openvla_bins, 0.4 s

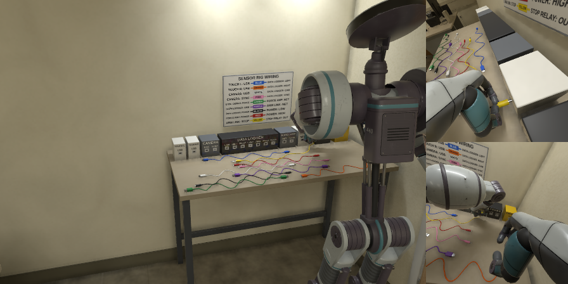R 796 -64 1792, -24 91 35, -1 -36 93, 11, tips 24 36 133, 26 80 135, 8 54 93. L 629 3 2128, 20 78 59, 91 -37 17, 0, tips 23 -47 132, 28 -67 136, 9 -55 79. Base. Camera 817, -2 -93 -36

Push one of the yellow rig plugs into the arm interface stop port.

128 128 128 128 128 128 23 128 128 128 128 128 128 128 128 128 127 125 133 130 129 129 0 128 128 128 128 128 128 128 128 128 128 128 128
